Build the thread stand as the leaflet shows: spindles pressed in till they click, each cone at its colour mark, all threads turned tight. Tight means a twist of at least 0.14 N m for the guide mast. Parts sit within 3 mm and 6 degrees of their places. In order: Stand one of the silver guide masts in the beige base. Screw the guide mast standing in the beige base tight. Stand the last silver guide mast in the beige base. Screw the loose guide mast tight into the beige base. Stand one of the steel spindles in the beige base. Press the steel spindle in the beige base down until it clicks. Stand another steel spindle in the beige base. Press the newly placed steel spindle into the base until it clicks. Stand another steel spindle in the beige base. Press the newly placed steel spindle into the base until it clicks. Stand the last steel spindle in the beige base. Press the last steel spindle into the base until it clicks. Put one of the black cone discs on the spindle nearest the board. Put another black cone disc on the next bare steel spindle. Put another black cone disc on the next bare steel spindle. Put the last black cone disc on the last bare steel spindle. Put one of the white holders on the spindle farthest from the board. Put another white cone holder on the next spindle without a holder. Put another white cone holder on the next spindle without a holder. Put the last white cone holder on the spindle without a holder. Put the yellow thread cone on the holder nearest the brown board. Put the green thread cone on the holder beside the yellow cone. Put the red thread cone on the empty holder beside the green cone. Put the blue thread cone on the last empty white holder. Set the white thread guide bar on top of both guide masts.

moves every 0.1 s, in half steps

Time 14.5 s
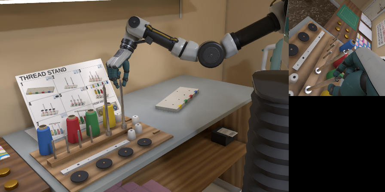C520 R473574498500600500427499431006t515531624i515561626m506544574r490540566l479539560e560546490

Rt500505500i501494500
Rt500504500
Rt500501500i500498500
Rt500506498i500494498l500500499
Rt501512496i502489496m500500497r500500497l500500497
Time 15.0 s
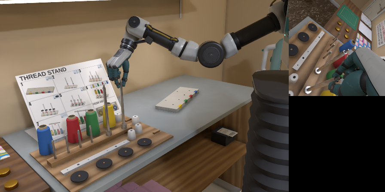C520 R473574498500600500427499431001t515534625i516557626m506544574r490540566l479539559e560546490

Rt501515495i502486494l501500497
Rm500500497r500500497
Rt501515495i502485495m500500497r500500497l501501497
Rm500500497
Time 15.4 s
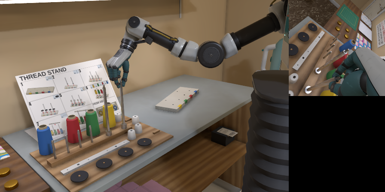C520 R473574498500600500427499431000t515535624i516557626m506544570r490540561l479540555e560546490

Rm500500497r500500497l500500498
Ri503485494m500500497r500500497l500500498
R503490497
R503478497m500500497r500501498l500501498
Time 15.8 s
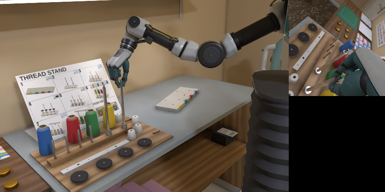C520 R473573498500600500427500431000t515535624i517556626m506544566r491540558l479540553e560546490

R504468500
R506466504t502515495m500500497r499501499l500501498
R514466518
R522462534m500501498r499501499l500501499
